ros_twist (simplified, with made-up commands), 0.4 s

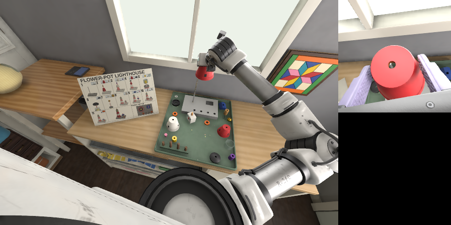R 847 34 361, 75 17 -64, 23 -97 2, 71. Base. Camera 242 24 698, 60 20 -78, 32 -95 0

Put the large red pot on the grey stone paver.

twist: {linear: {x: 0.027, y: 0.041, z: -0.010}, angular: {x: 0.01, y: 0.00, z: -0.14}}
gripper: {position: 0.062}
cmd_vel: {linear: {x: 0.000, y: 0.000}, angular: {z: 0.000}}
